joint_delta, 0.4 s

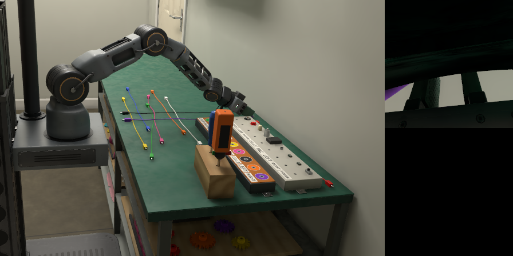R joints -14 58 74 -131 15 -41, 764 135 26, 86 1 -51, -1 100 0, 28. Torso joints 418. Base. Camera 41 -1372 576, 29 89 -36, 96 -28 8

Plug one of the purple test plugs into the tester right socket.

R501513489492501508500 B500500500
